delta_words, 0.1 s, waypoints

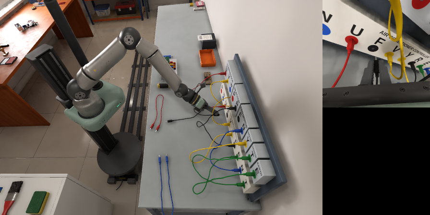R 215 800 569, 80 46 -38, -2 -62 -78, 11. Base. Camera 1710, -8 79 61, 99 10 0

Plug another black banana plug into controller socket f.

R right 19 down 8 away 2 tipaway 0 close 11 B500500500
